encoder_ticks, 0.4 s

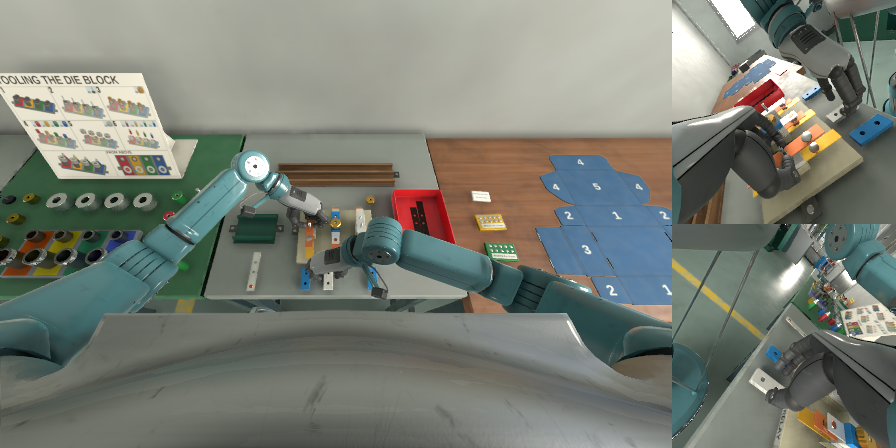R joints 30 26 -69 114 43 -62 -16, 268 20 39, 0 0 -100, 6 100 0, 32, tips 15 23 125, 24 70 126, 7 71 126. L joints 35 22 -42 86 74 -80 -53, 396 71 60, -18 -5 -98, 2 100 -5, 6, tips 18 -32 106, 18 -62 108, 7 -44 65. Torso joints 372. Base. Head 0 62. Camera 111 0 610, 47 0 -88, 0 -100 0
2386,2339,1264,3345,2532,1341,1867,32,15,23,125,24,70,126,7,71,126,2450,2303,1566,3029,2891,1142,1449,6,18,-32,106,18,-62,108,7,-44,65,372,0,0,2048,2047,2752

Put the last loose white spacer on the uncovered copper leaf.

2374,2336,1256,3308,2528,1374,1845,30,15,25,125,24,68,126,6,69,126,2435,2303,1565,3019,2882,1169,1421,3,18,-34,105,19,-59,106,7,-44,65,372,0,0,2048,2047,2752
